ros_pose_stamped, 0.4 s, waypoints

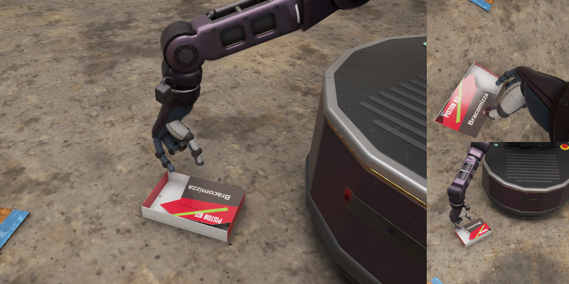R 329 -331 75, -17 51 -84, 41 -74 -53, 32, tips 15 6 104, 18 72 105, 5 30 61, -7 28 56, -16 28 53. Camera 569 121 496, -45 -67 -59, -83 56 0
pose: {position: {x: 0.3285, y: -0.3313, z: 0.0752}, orientation: {x: -0.932, y: -0.229, z: 0.022, w: 0.280}}
gripper: {position: 0.0321}
thumb: {thumb_x: 0.0154, thumb_y: 0.0063, thumb_z: 0.1044}
index: {index_x: 0.0176, index_y: 0.0723, index_z: 0.1051}
middle: {middle_x: 0.0046, middle_y: 0.0297, middle_z: 0.0609}
ring: {ring_x: -0.0074, ring_y: 0.0277, ring_z: 0.0561}
little: {little_x: -0.0162, little_y: 0.0281, little_z: 0.0525}

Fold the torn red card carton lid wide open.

pose: {position: {x: 0.3219, y: -0.3222, z: 0.0415}, orientation: {x: -0.932, y: -0.230, z: 0.022, w: 0.279}}
gripper: {position: 0.0317}
thumb: {thumb_x: 0.0155, thumb_y: 0.0058, thumb_z: 0.1044}
middle: {middle_x: 0.0046, middle_y: 0.0298, middle_z: 0.0609}
ring: {ring_x: -0.0074, ring_y: 0.0273, ring_z: 0.0567}
little: {little_x: -0.0156, little_y: 0.0281, little_z: 0.0528}
